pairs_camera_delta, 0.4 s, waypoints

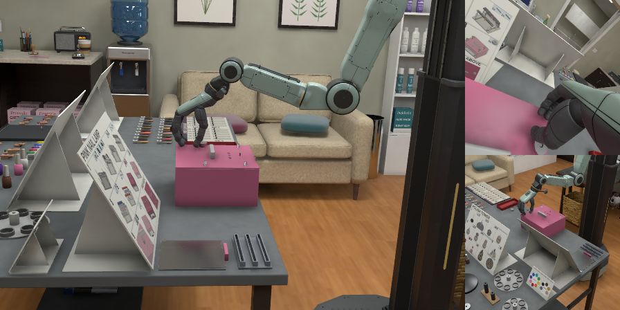R -135 -43 1748, -4 96 27, -98 -8 16, 27, tips 24 35 148, 27 80 149, 5 82 150, -17 83 145. Base. Camera 577, 4 -96 -27

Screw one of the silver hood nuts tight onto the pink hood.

position x=-2 y=-3 z=+17 rotation rx=+0.5 ry=+0.0 rz=+0.1 grip=+11 thumb thumb_x=-10 thumb_y=-9 thumb_z=+0 index index_x=+0 index_y=+4 index_z=+1 middle middle_x=+0 middle_y=+1 middle_z=+0 ring ring_x=+0 ring_y=+1 ring_z=+0 | base forward=+0 left=+0 turn_left=+0.0
